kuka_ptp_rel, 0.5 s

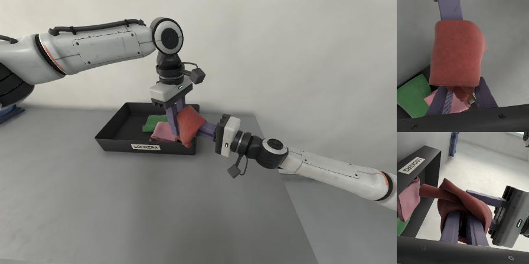R joints 62 42 -80 115 161 5 169, 480 85 246, 39 92 0, -12 5 99, 12. L joints 106 27 -93 87 104 -95 -52, 489 109 213, 0 -1 -100, -92 39 -1, 34. Torso joints 340. Base. Head 6 43. Camera 153 8 514, 73 7 -68, 10 -100 0

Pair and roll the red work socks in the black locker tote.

R: GRIP(12.2)
L: PTP_REL {A1 -0.07, A2 0.53, A3 -0.02, A4 0.00, A5 -0.24, A6 -0.11, A7 -0.52}
L: GRIP(25.7)
